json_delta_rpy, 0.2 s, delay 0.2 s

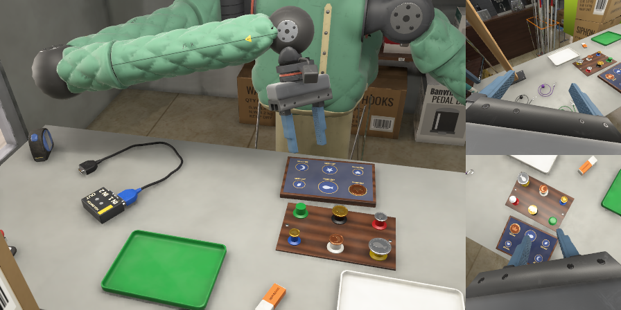R 610 70 139, 34 24 -91, 64 -77 4, 52. L 545 512 237, 86 -31 -39, -46 -81 -37, 110. Camera 1334 155 642, -77 -25 -59, -27 96 -6

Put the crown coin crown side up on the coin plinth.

{"right": {"position": {"x": -6.8, "y": 35.9, "z": -24.5}, "rotation": {"roll": 0.3, "pitch": 0.2, "yaw": -0.2}}, "left": {"position": {"x": 0.1, "y": -0.1, "z": 0.0}}}
